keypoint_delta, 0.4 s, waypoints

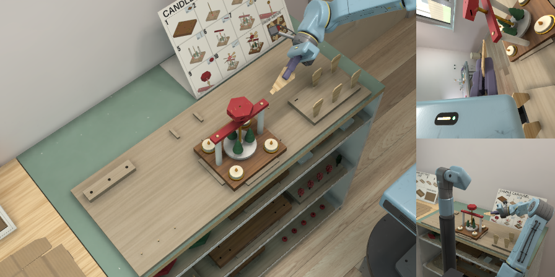R 154 1185 962, -54 32 -78, -32 78 54, 2. Base. Camera 1400, -4 84 54, 100 5 0

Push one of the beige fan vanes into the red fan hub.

R489524473471445513473441503
